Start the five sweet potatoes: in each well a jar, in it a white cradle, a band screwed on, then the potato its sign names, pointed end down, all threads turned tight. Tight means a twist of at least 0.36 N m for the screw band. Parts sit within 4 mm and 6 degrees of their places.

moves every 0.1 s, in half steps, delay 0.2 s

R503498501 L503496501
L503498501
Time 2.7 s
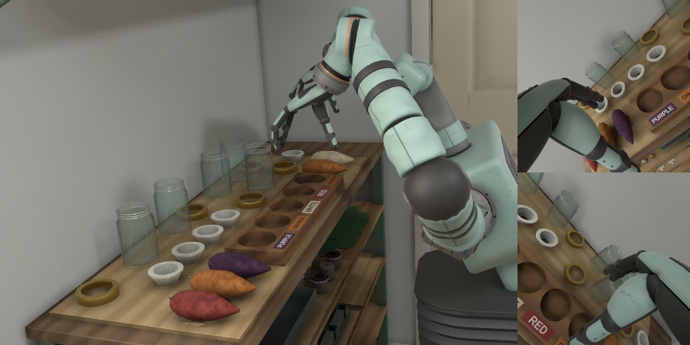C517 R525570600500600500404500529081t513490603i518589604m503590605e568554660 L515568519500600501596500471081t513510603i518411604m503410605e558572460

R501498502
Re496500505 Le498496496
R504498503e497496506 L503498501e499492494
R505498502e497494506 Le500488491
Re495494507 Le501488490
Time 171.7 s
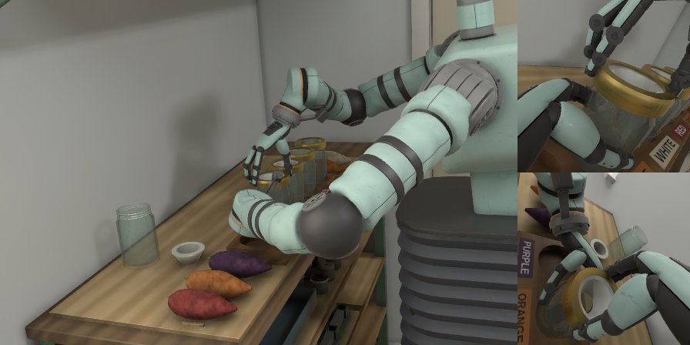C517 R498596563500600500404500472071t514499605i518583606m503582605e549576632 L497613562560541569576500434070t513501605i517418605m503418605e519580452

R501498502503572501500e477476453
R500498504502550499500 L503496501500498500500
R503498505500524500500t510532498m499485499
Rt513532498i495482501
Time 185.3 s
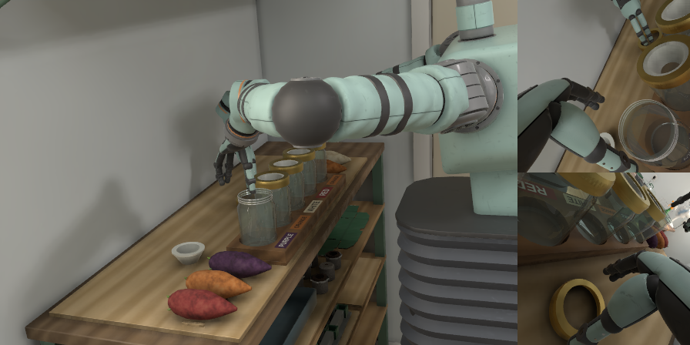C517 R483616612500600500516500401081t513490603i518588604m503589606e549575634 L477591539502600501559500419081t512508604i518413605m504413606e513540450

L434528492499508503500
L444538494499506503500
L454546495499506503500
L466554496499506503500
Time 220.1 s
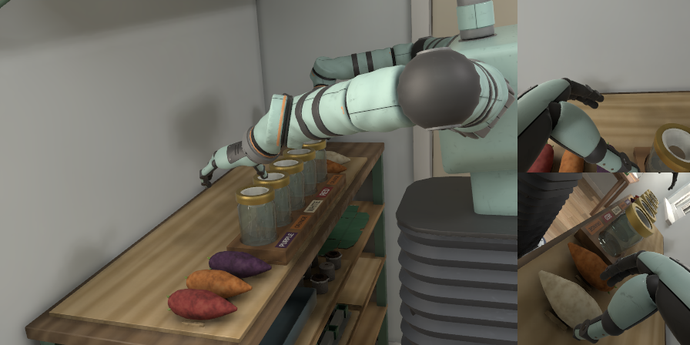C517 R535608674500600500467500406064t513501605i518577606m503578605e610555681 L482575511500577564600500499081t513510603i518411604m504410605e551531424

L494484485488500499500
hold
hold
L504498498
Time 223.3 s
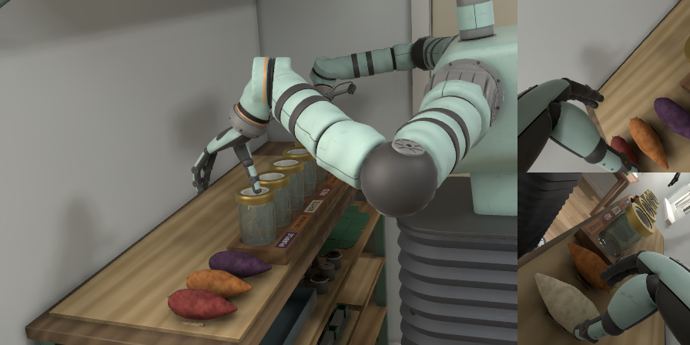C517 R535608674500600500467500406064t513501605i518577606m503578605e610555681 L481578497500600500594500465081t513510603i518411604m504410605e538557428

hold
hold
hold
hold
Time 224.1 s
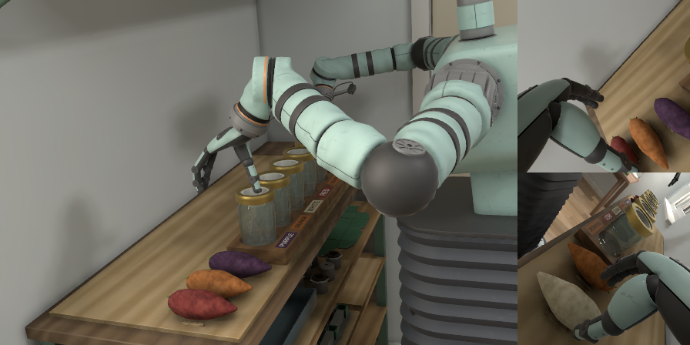C517 R535608674500600500467500406064t513501605i518577606m503578605e610555681 L481578497500600500594500465081t513510603i518411604m504410605e538557428

hold
hold
hold
hold
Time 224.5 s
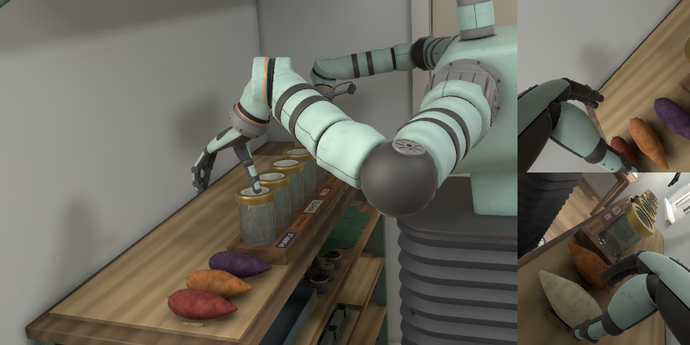C517 R535608674500600500467500406064t513501605i518577606m503578605e610555681 L480578497500600500594500465081t513510603i518411604m504410605e538557428

hold
hold
hold
hold
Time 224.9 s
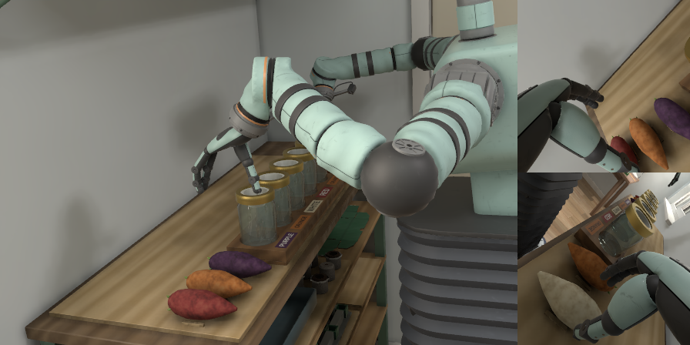C517 R535608674500600500467500406064t513501605i518577606m503578605e610555681 L480578497500600500594500465081t513510603i518411604m504410605e538557428

hold
hold
hold
hold
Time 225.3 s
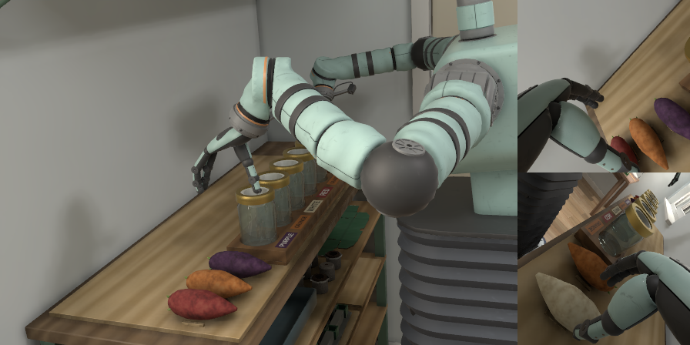C517 R535608674500600500467500406064t513501605i518577606m503578605e610555681 L480578497500600500594500465081t513510603i518411604m504410605e538557428

hold
hold
hold
hold
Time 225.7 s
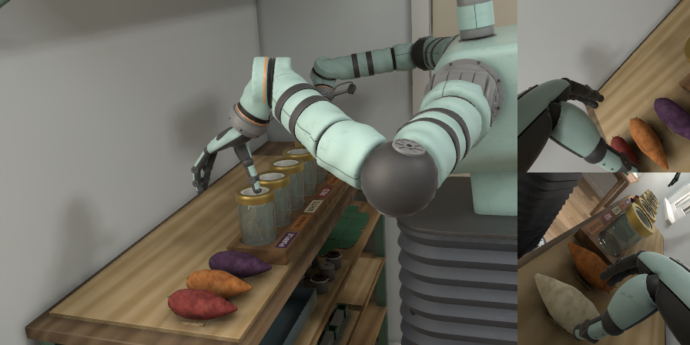C517 R535608674500600500467500406064t513501605i518577606m503578605e610555681 L480578497500600500594500465081t513510603i518411604m504410605e538557428

hold
hold
hold
hold
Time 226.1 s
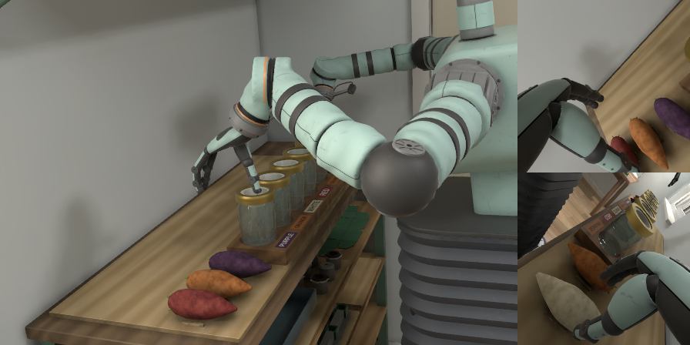C517 R535608674500600500467500406064t513501605i518577606m503578605e610555681 L480578497500600500594500465081t513510603i518411604m504410605e538557428

hold
hold
hold
hold
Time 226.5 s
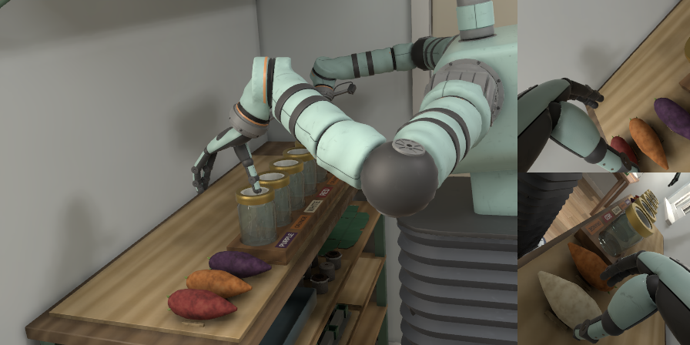C517 R535608674500600500467500406064t513501605i518577606m503578605e610555681 L480578497500600500594500465081t513510603i518411604m504410605e538557428

hold
hold
hold
L500500496500506500500
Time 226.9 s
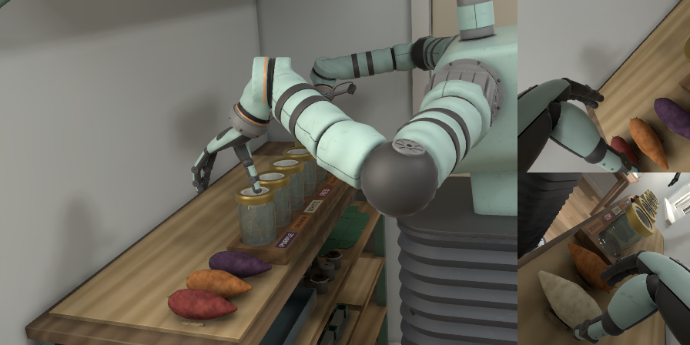C517 R535608674500600500467500406064t513501605i518577606m503578605e610555681 L480578497500600500594500465081t513510603i518411604m504410605e538557428

L496506493502512499500t500493501i500507501m500503500
L492512489504520498500t500490501i500509501m500508500
L488516486502528499500i500508501m500512500
L485516485502534499500t500494500i500506500m500511500
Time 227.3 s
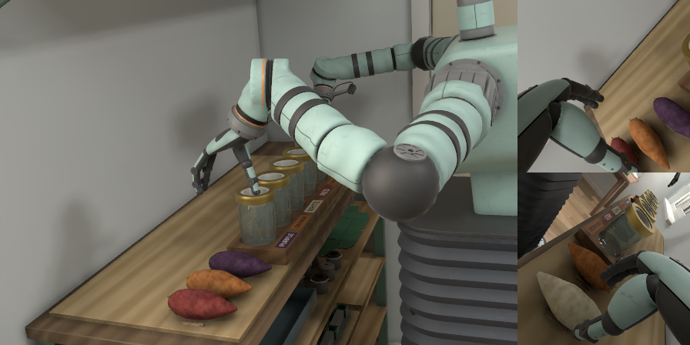C517 R535608674500600500467500406064t513501605i518577606m503578605e610555681 L480580497500600501591500459081t513507604i518415605m504412605e539562428

L483518486504536498500t500495500i500506500m500505500
L483520484504536498500i500502500m499500500
L483520484502536499500t500492501i500504501m500502500e492536515
L485518485502536499500t500499500i500501500m500502500e487532518
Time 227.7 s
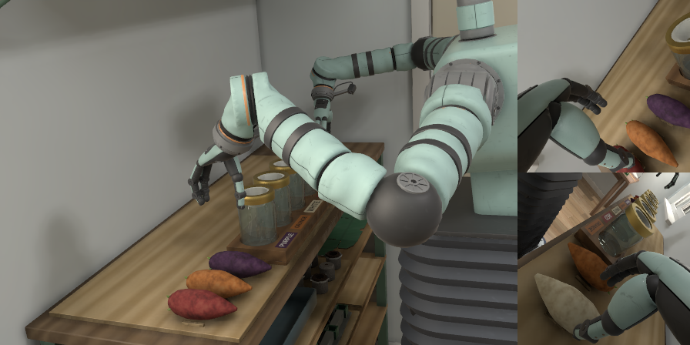C517 R535608674500600500467500406064t513501605i518577606m503578605e610555681 L476584494502600503578500437062t513498604i518424605m504423605e540570430

L485518485502534499500
L483520484502534499500
L483520484501536497500
L485518485501536497500
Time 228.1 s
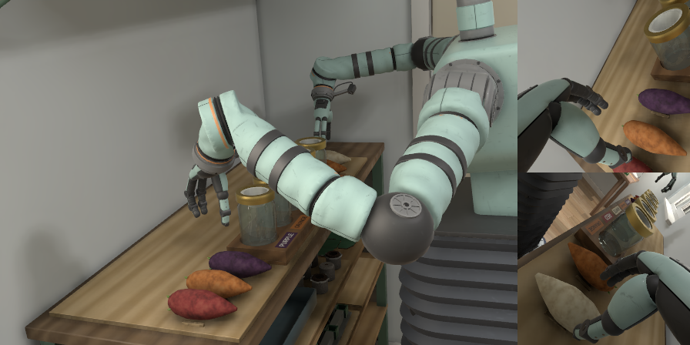C517 R535608674500600500467500406064t513501605i518577606m503578605e610555681 L472589490504600504558501419059t513496604i518425605m504424605e537576433

L485518485501534497500
L485520485501534497500
L485520485501536497500
L485520485501536497500
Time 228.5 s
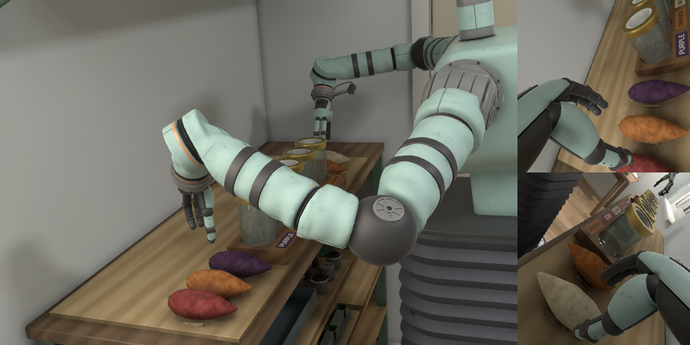C517 R535608674500600500467500406064t513501605i518577606m503578605e610555681 L468594487508600503534501406059t513497604i518425605m504425605e532577437

L483520486499534498500
L484520488499534498500
L486520487499534498500
L488522486499536498500
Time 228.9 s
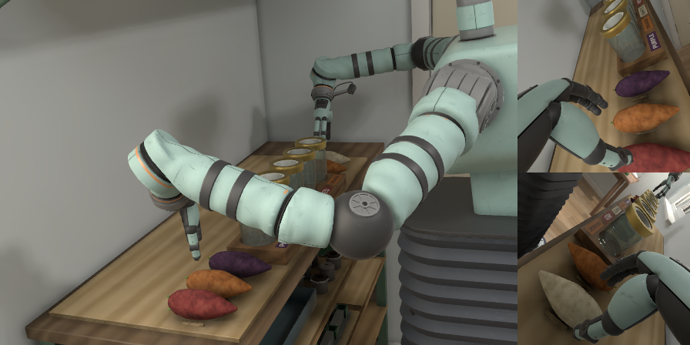C517 R535608674500600500467500406064t513501605i518577606m503578605e611555681 L464599484510599501507501400059t513497604i518425605m504425605e525575443

L487522489499536498500
L489522492498532496500
L493522492498530496500
L497516495499524498500
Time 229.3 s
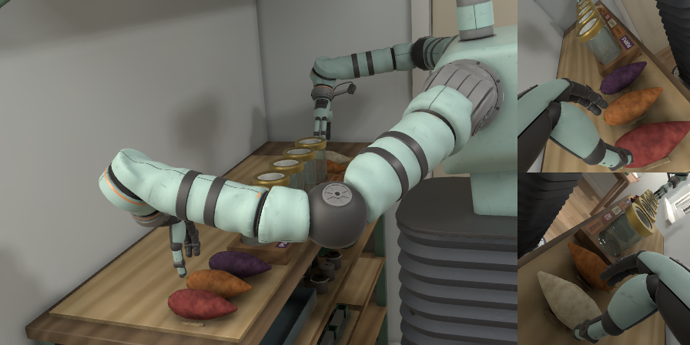C517 R535608674500600500467500406064t513501605i518577606m503578605e611555681 L461605482512599498480501402059t513497604i518425605m504425605e517573450

L499508498498516501500
L502502499
hold
L502498499500500500500
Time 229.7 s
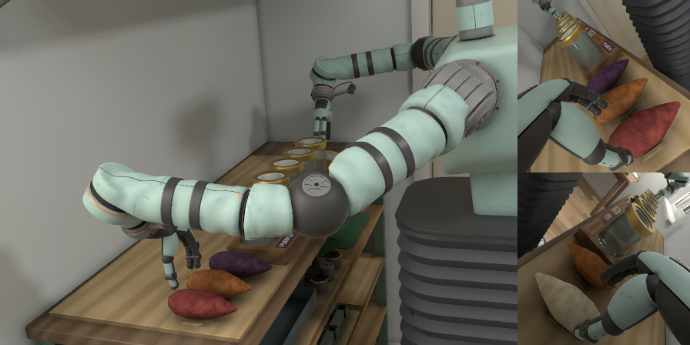C517 R535608674500600500467500406064t513501605i518577606m503578605e611555681 L460608481513599496465501406059t513497604i518425605m504425605e514573453

hold
hold
hold
hold
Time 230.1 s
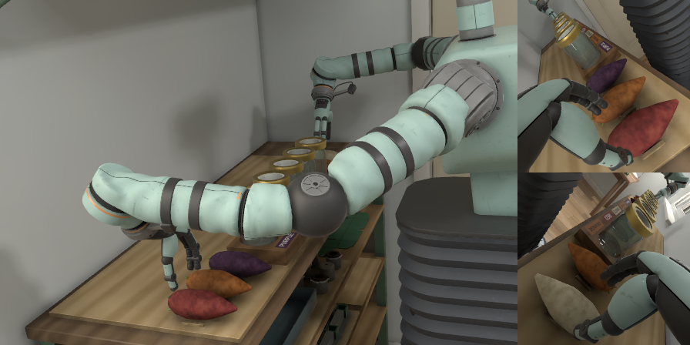C517 R535608674500600500467500406064t513501605i518577606m503578605e611555681 L460609481513599496465501407059t513497604i518425605m504425605e514573453

hold
hold
hold
hold
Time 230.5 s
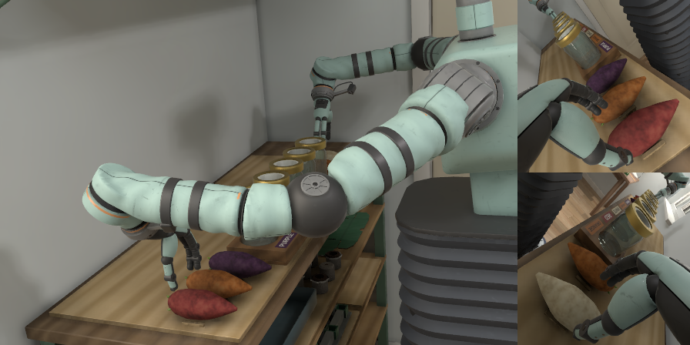C517 R535608674500600500467500406064t513501605i518577606m503578605e611555681 L460609481513599496465501406059t513497604i518425605m504425605e514573453

hold
hold
hold
hold
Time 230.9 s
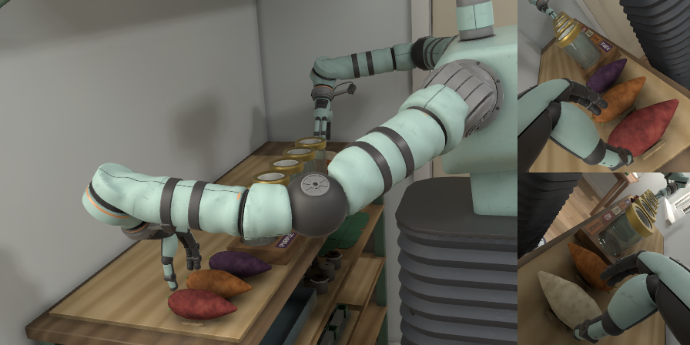C517 R535608674500600500467500406064t513501605i518577606m503578605e611555681 L460609481513599496465500406059t513497604i518425605m504425605e514573453

L506510499
L508522498
L508532498
L506536499e504528516
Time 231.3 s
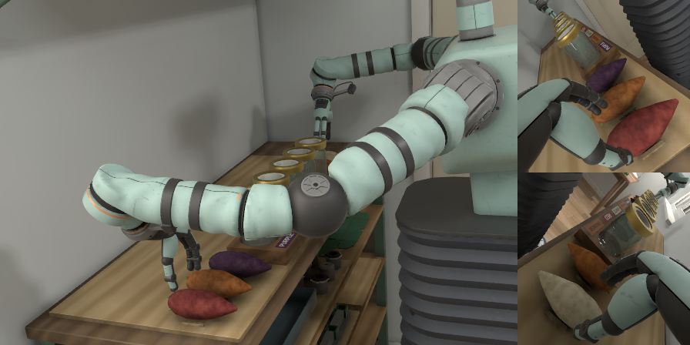C517 R535608674500600500467500406064t513501605i518577606m503578605e611555681 L460611481513599495465500406059t513497604i518425605m504425605e515574453

L506536499
L505530497t500496500i500504500m500503500
L504520498t500491500i500509500m500508500
L503510501t500497500i500502500m500501500
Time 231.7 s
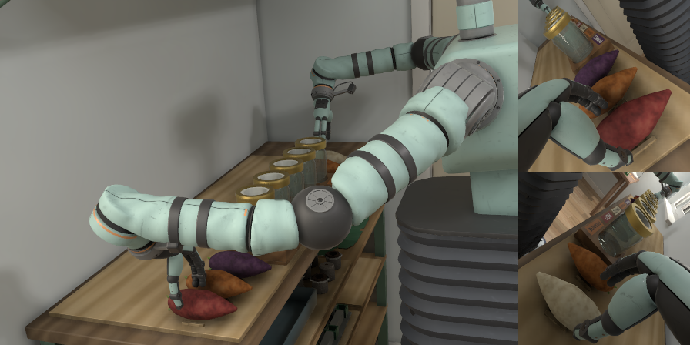C517 R535608674500600500467500406064t513501605i518577606m503578605e611555681 L461619480513599496465501406059t513497604i518425605m504425605e516580455

L503504501t500492500i500505500m500502500
Lt501487499i500507500m500503499
Lt501482498i499511499m500506499
Lt501484498
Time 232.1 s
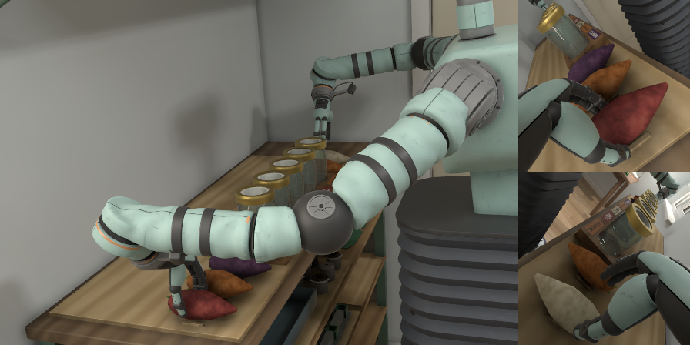C517 R535608674500600500467500406064t513501605i518577606m503578605e611555681 L461621480513599496465501406048t513490604i518430605m504429605e516581456

Lt501483497i499513498m500506499
L502494499
L502478499
L504458498i500512499
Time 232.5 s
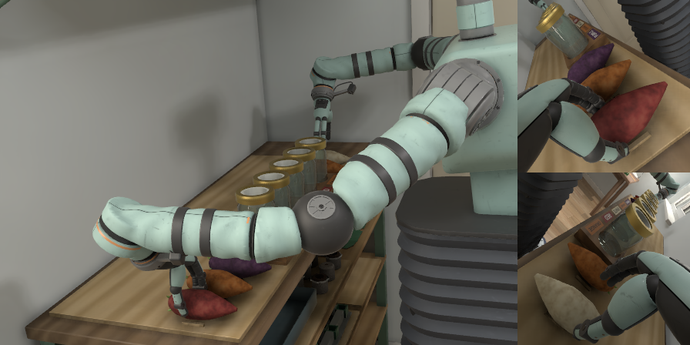C517 R535608674500600500467500406064t513501605i518577606m503578605e611555681 L461621480513599496465501406045t513489604i517431605m503431605e516581456

L504432500502500508500
L504410500506498515500
L507396505509498520500
L510392518509498525500e514478472
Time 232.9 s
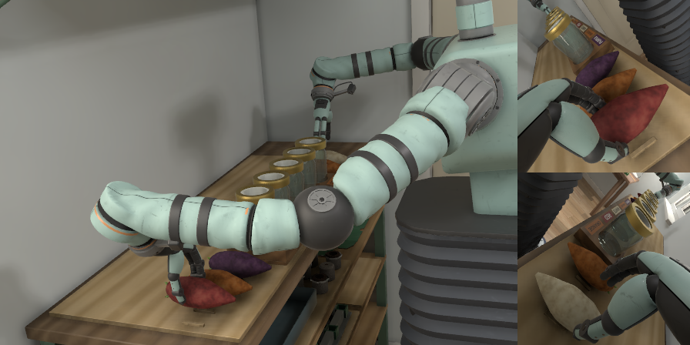C517 R535608674500600500467500406064t513501605i518577606m503578605e611555681 L461611480509600496465500406045t513489604i518431605m503431605e518575450

L512400539510496527500
L513412559513496527500
L517432577513496527500
L519450594510498527500e493532524
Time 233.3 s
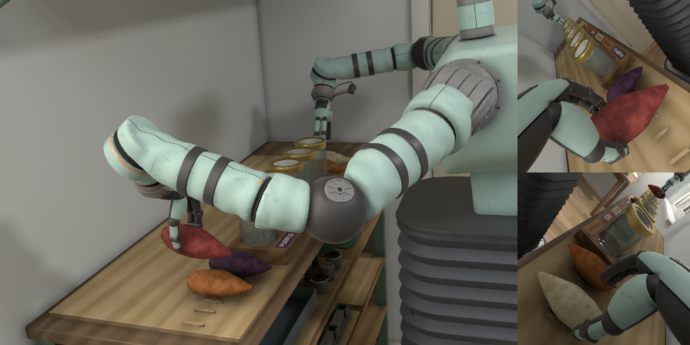C517 R535608674500600500467500406064t513501605i518577606m503578605e611555681 L462589487490599503467499406045t513489604i518431605m503431605e521572445

L521466602510498527500e487544539
L521478607511496528500e487550548
L521482607511496528500e487548555
L521482607511498528500e484544563
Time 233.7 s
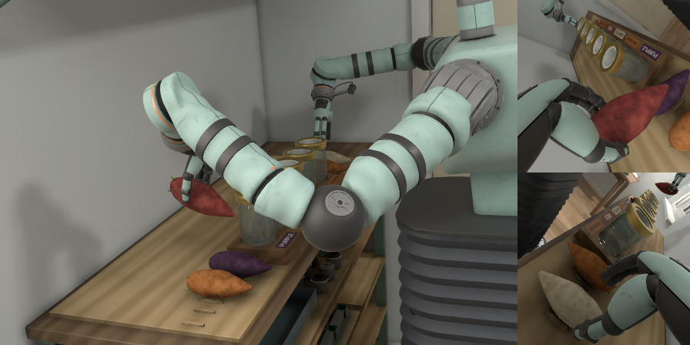C517 R535608674500600500467500406064t513501605i518577606m503578605e611555681 L466579507469595509470499405045t513489604i518431605m503431605e519580452

L524482608511498528500e484542568
L526482607511498528500e485540574
L532482605509498529500e489538576
L538484604509498529500e493534579
